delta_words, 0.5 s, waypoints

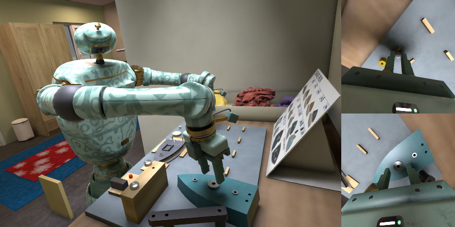R 67 321 437, 14 99 9, 53 0 -85, 44. L 146 376 926, 0 100 0, 3 0 -100, 18. Base. Camera 1226, -4 31 95, 99 13 0

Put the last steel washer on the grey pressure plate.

R left 1 tipaway 0 L left 75 up 43 near 65 tipaway 0 close 5 B500500500
